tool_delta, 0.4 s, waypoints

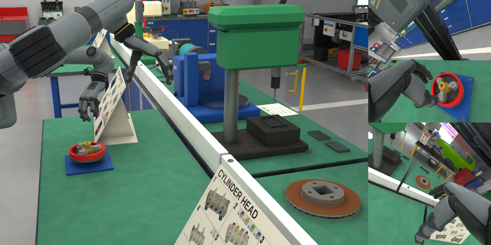R -106 304 1220, 0 100 0, 100 0 2, 96, tips 17 -13 122, 29 106 123, 6 107 125, -18 107 121. L -374 546 1593, 4 100 -3, 39 1 92, 44, tips 17 -16 124, 26 -77 125, 6 -77 125, -13 -40 67. Base. Camera 1559, 0 34 94, 100 1 0

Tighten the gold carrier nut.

R501500499500500500500 L500509490500500500499t500500500i501500500m500500500r500500500 B500500500
